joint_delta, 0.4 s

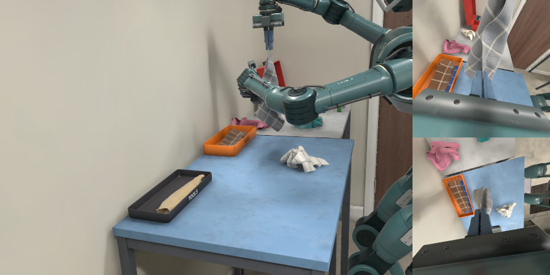R joints 123 18 -100 58 -63 108 131, 528 -132 394, -1 -1 -100, -100 0 1, 2. L joints 73 30 -71 83 120 -53 -54, 526 -30 215, 0 -89 -46, -100 0 -1, 2. Torso joints 372. Base. Camera 124 1398 499, 40 -87 -28, -92 -40 -7

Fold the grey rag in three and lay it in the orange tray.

R501547494556474466497498 L626494444500424404615498 B500500500
